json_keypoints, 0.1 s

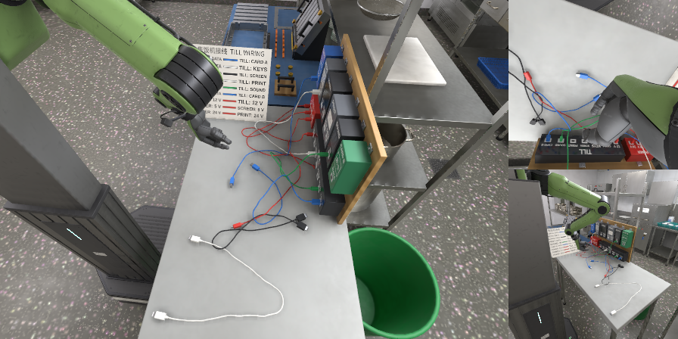R 91 -472 1028, -21 -92 -33, 33 25 -91, 17, tips 15 24 125, 15 69 125, 6 43 74, -10 41 66. Base. Camera -456 -604 1628, 61 4 -79, 10 -99 2
{"arm": {"points": [116.7, -362.0, 1067.7, 85.0, -476.8, 1044.3, 97.3, -467.5, 1011.1], "thumb": [14.6, 24.5, 124.5], "index": [15.1, 68.9, 125.4], "middle": [6.3, 43.2, 74.2], "ring": [-9.8, 40.6, 65.8]}, "base": [0.0, 0.0, 0.000]}

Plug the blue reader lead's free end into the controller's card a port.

{"arm": {"points": [117.5, -362.2, 1067.9, 85.7, -477.0, 1044.6, 98.0, -467.6, 1011.0], "thumb": [14.7, 24.1, 124.5], "index": [15.0, 69.4, 125.4], "middle": [6.2, 43.6, 74.2], "ring": [-9.8, 40.0, 66.1]}, "base": [15.3, -0.2, -0.034]}
